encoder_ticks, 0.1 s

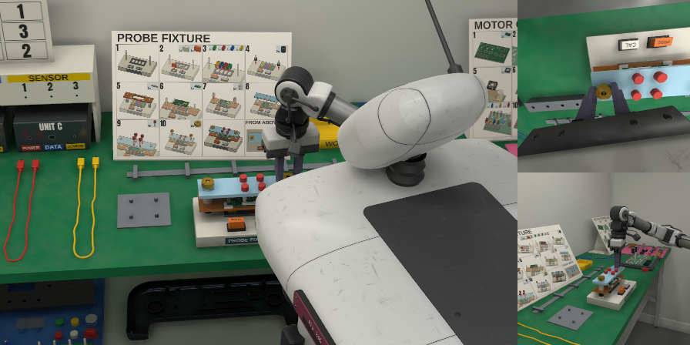R joints 62 91 -68 111 -82 109 -123, 681 -64 110, 1 0 -100, 11 99 0, 26. Torso joints 509. Camera -642 568 1205, 74 -32 -60, -37 -93 3
2753,3078,1269,3311,1116,3294,648,26,509

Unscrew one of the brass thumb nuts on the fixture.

2750,3070,1276,3311,1109,3303,445,24,509
